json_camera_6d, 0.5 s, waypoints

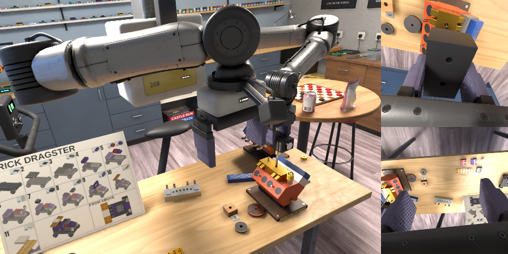R 69 30 418, 8 90 43, -85 29 -43, 94. L 276 30 809, 8 90 43, 88 -27 39, 49. Base. Camera 645, -8 -90 -43
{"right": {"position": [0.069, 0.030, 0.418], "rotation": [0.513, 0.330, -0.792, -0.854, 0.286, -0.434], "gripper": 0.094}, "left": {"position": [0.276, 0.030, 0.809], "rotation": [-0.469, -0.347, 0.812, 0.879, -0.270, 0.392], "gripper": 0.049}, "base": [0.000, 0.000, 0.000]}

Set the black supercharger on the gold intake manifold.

{"right": {"position": [0.069, 0.030, 0.419], "rotation": [0.513, 0.331, -0.792, -0.854, 0.287, -0.434], "gripper": 0.094}, "left": {"position": [0.273, 0.037, 0.813], "rotation": [-0.416, -0.362, 0.834, 0.906, -0.249, 0.343], "gripper": 0.039}, "base": [0.000, 0.000, 0.000]}
